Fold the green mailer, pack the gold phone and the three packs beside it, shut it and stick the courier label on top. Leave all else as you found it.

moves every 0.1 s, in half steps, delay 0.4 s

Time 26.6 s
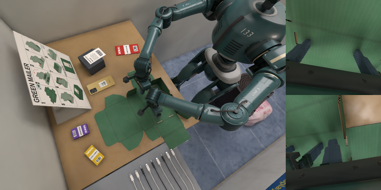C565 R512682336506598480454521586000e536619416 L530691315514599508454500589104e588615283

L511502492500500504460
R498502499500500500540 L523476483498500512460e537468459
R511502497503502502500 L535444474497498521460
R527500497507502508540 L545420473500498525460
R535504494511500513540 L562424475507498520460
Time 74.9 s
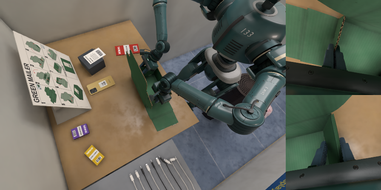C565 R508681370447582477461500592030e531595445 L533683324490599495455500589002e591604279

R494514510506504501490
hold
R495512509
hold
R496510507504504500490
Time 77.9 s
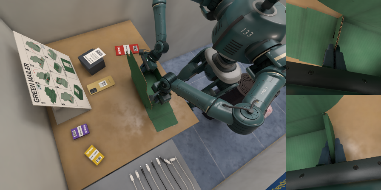C565 R507683372447582479462500593009e531596446 L533683324490599495454500589002e591604279

hold
hold
hold
hold
R498510499502502501507
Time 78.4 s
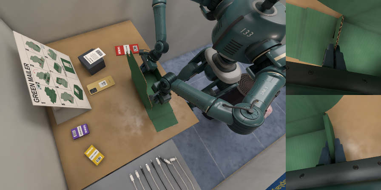C565 R507683372447582479462499592009e531596446 L533683324490599495454500589002e591604279

R496518500
R496528500
R497534501502502501500
R499536502
R499538502e498528492 L499502502
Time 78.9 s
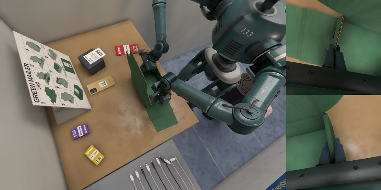C565 R507683372447582479462500592009e531596446 L533683324490599495454500589002e591604279

R499538502e497540496
R499540502e497542501
Re497534496
hold
hold
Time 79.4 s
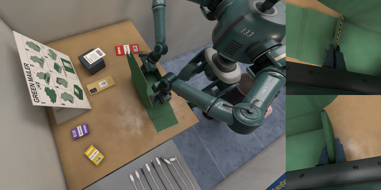C565 R507686372448583479462500592009e531599446 L533683324490599495454500589002e591605279

R497534501501500507510
R497534501501500507505
hold
hold
hold
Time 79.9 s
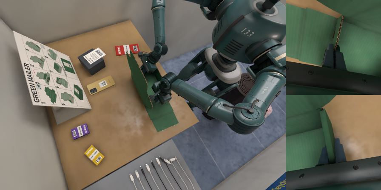C565 R507687372449583479462500592013e531600446 L533683324489599495454500589002e591604279

hold
R496528503501502507504
R496512503
R496490503501502507508
R503458506502502501500
R511430509506502494500
R518422508507502488500
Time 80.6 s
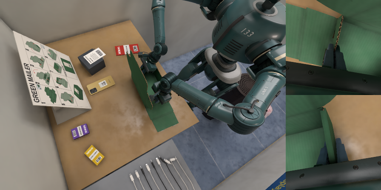C565 R507687372450584479461500592018e531600446 L533683324489599495454500589002e591604279

R522432510508502482500
R517450507509500480500
R511466504507500483500
R506484501503500490500
R502494501502500497500
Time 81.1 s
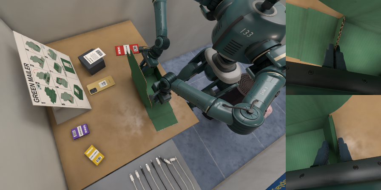C565 R510675373454587483462498592024e532592449 L533683324490599496455499589003e591604279

hold
hold
hold
R493492517491496491521
R488482534484492480536
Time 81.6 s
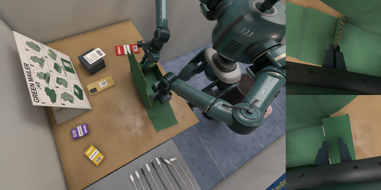C565 R513666374465593487462498592023e534586451 L533683324490599495455500589002e591604279

R482478549476490473500
R479484555471490470500
R478496556468490471500
R476506555465490472500
R478516552465490473500
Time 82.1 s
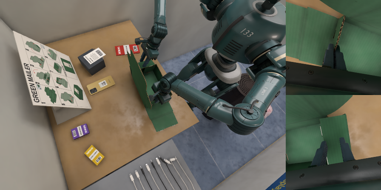C565 R511664378472594481459506591035e535587459 L533683324490599495455500589002e591604279

R482520545465490476500
R489524528470492481500
R495526513474492485500
R501528503476494489500e509556509
R503526499480494491500e516582511
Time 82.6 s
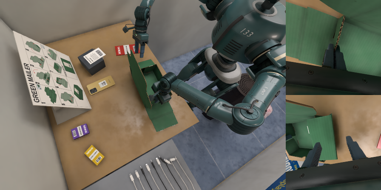C565 R506664393499588452458543580059e542599483 L533683324490599495455500589002e591604279

R504522500485496494500e519594506
R504520497487498495500e523598499
R504516497489500496500e524586495
R499510502e516550495
hold
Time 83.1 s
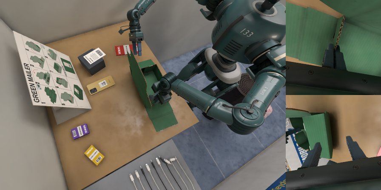C565 R505670396514573433460566563059e546615488 L533683324490599495455500589002e591604279

hold
hold
hold
R521508466497502498500
R538512436495502497500
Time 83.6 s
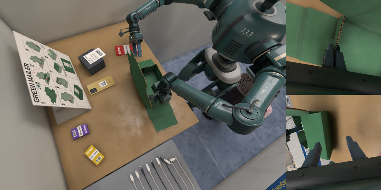C565 R505674397517567428462572558059e551632487 L533683324490599495455500589002e591604279

R531502432497502501500
R510486446505502507500
R504480447518504512500
R505484441530508517503
R509488439537508520500
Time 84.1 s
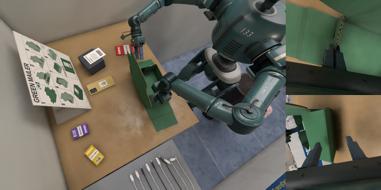C565 R510675388517565426463574557059e550634485 L533683324490599495455500589002e591604279

R508492440537510523506
R500500459537510523500
R493510480538510521500
R490516497538512521500
R493520501540514522492
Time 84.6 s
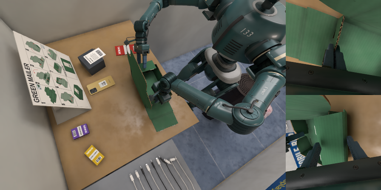C565 R512671373503582443457553573067e540628471 L533683324490599495454500589002e591604279

R495522502536512522500
R495524504529510521483
R494532510519508520500
R493540512510506519485
R493546517504504518500
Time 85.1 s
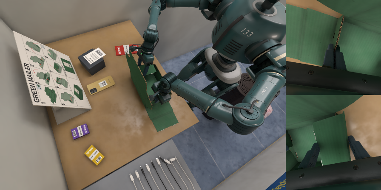C565 R510674369480595476460514590066e534623455 L533683324490599495454500589002e591604279

R491554520502504517479
R491558525502504517500
R489560528502504517469
R484562532503506515500
R480562537507506513460
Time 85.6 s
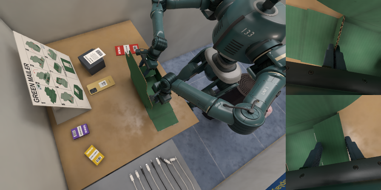C565 R510675368461590482462502592054e534624454 L533683324490599495455500589002e591604279

R495504502501500498500 L495504502
R497504496
R499502490503500495510
hold
L501502503
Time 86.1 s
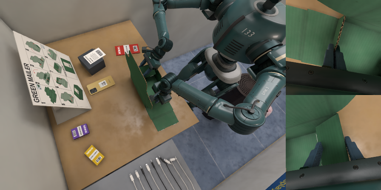C565 R510675369446580473461504592053e535625459 L533683324489599495455499589002e591604279

hold
R500502500500500500486
R498490508501498489500
R496470519503496474500
R493454526502494464500
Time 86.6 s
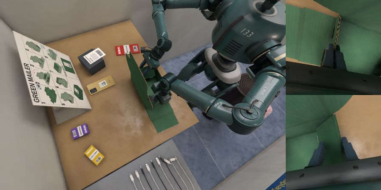C565 R510675368449583475462504592049e534625457 L533684324490599495454500589003e591604279

R496450528503494463467
R516454525504494463500
R540464522510496466500
R570482514516500472500
R597498506521500479500
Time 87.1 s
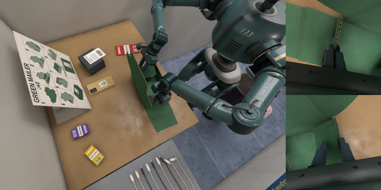C565 R509669372467591475460510591026e534619461 L532684324490599495454499589002e591604279

R614508502522502485500
R615510503521502487500
R602526502518502487500
R580546501516502488500
R547560499511500492500
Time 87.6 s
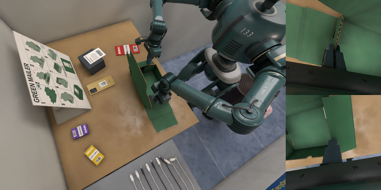C565 R526663376491599486461509592000e533616458 L532684324490599495454500589002e591604279

R515564497
R488548493
R468524487
R460508485
R464502487
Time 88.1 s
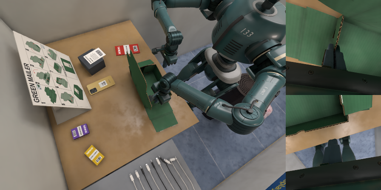C565 R546673376500600500463500593000e533622450 L532684324490599495454500589002e591604279

R474500490
R485500494
R493500496
hold
R510498515
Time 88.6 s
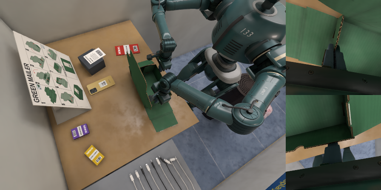C565 R539678373500600500463500593000e533623448 L532684324490599495454500589002e591604279

R526496535500500500540
R520496550494500499540
R502498554486500497540
R484498562475500495540
R476496571469500494540
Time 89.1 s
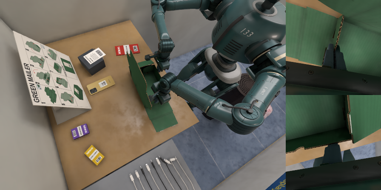C565 R538678373500600500463500593000e533623449 L532684324490599495454500589002e591604279

R473494581466498495532
R472492583464498494500
R463494571461498492500
R447494550457496492500
R427496519457496492500
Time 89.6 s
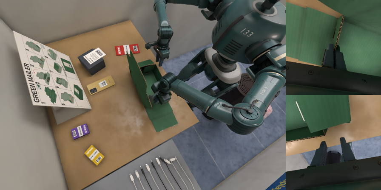C565 R537677391503598480463519591041e543622481 L532684324490599495454500589002e591604279

R416498487458496493500
R417500468463496493500
R427498466468496496500
R444498473474496497500
R456500480481496496500e489538471
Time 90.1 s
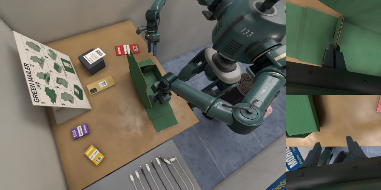C565 R523675404510583446463554576060e556621497 L533684324490599495454500589002e591604279

R473500487488498498500e497538477
Re502522492
hold
hold
R510506462497498498500
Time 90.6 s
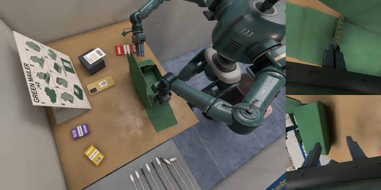C565 R508674398516568428463571559060e552628490 L533684324490599495454500589002e591604279

R519512426495498497500
R515502424499498502500
R505486441505500507500
R504480447518504512500
R509484443530508517503
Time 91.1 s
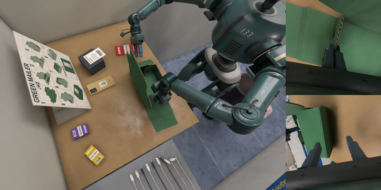C565 R508675392518564426463574556060e550634485 L533684324490599495454500589002e591604279

R509488439536510522503
R508492440537510523506
R500500459537510523500
R493510480537510523500
R491518495540512522500
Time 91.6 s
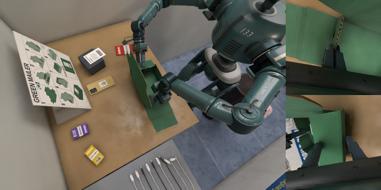C565 R510673377511574434459564565063e544631478 L533684324490599495454500589002e591604279

R493520501540512522492
R494524503536512522500
R494526506528510520484
R496530507517508519500
R494538510510506519485
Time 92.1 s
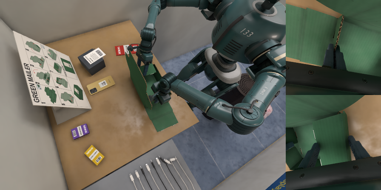C565 R510674368485594468457523587069e534623458 L532684324490599495454500589002e591604279

R497528505500502521500
R500520504494500519490
R499516506492500518500
R498514508492500518490
R494514510492500518488
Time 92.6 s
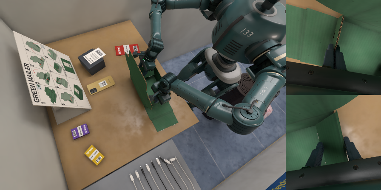C565 R509680369465593486462500593043e533624452 L532684324490599495454500589002e591604279

R491512511495502518490
R491512511499502511490
R492512510503502504490
R493510508503504502490
R494510506504504500490
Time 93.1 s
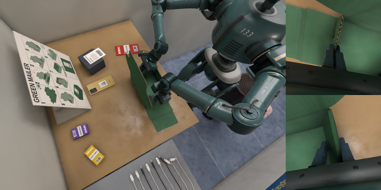C565 R508682370451585479462501592028e535626457 L533684324490599495454500589002e591604279

R495508504504504500490
R495508504503504502490
hold
hold
hold
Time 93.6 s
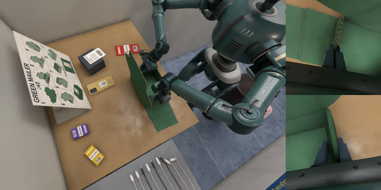C565 R508683371448582477461501592022e535627458 L533684324490599495454500589002e591604279

R496518503503502502490
R496526503
R499532502503502499492
R500532500503504499485
R501528498
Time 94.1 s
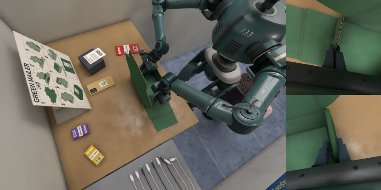C565 R507683372447582477462501592018e535627459 L533684324490599495454500589002e591605279

R501526498504502497510
R501516498
R500504500
R498494499
R498490499
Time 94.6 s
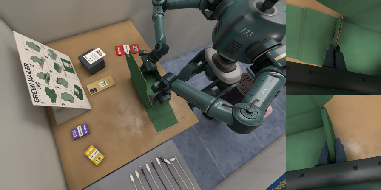C565 R507685372447581477462501592011e536628458 L533684324490599495454500589002e591605279

R497492501
hold
hold
R499498502502502501490
R500500500502500501490
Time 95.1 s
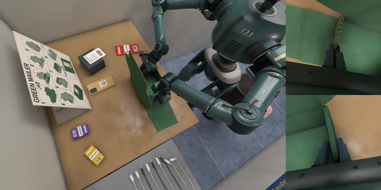C565 R507684371448582478462500592022e535627458 L533684324490599495455500589002e591604279

R498500499500500500488
hold
hold
hold
R501500498502502501494
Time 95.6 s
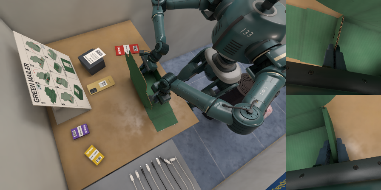C565 R507684372447582479462499593015e535627458 L532684324490599495454499589002e591604279

R501500498502502501494
R499500497500502500495
R499502497500502500495
hold
hold
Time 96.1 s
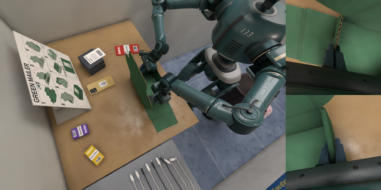C565 R507684372447582479462500593009e535627458 L532684324490599495454500589002e591604279

hold
hold
R499508497499502502507
R499516497
R498524499
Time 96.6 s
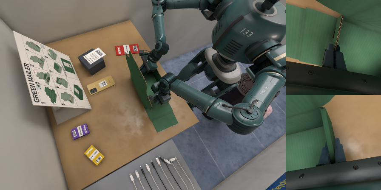C565 R507684372448582478462500592008e535627458 L532684323490599495454500589002e591604279

R500534500503502499500 L501502503
R500538500
R500542500
R500544500
R498546499
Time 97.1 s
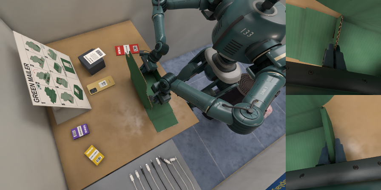C565 R507685372447582477461501592010e536628458 L532684323490599495454500589002e591605279

hold
hold
hold
R498542499500502504510
R498542499500502504504
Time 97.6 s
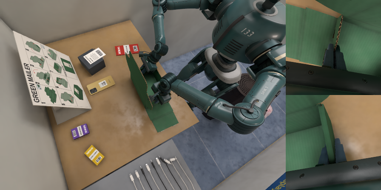C565 R507686372449583478462501592010e536628458 L533684323490599495454500589002e591605279

hold
hold
hold
hold
R496534503503504506504
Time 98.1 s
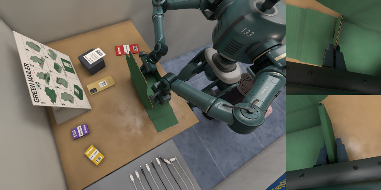C565 R508687372449583478461501592016e536628458 L533684323489599495454500589002e591605279

R496518503
R497498501502504505506
R503466502502504501500
R513434505504502493500
R520422509508500486500
R522432510510500483500
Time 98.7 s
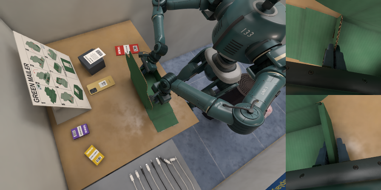C565 R508687372450584478461501592018e535628458 L533684323489599495454500589002e591605279

R517450507508500482500
R511466504507500483500
R506482501504500489500
hold
R501502498500500500500
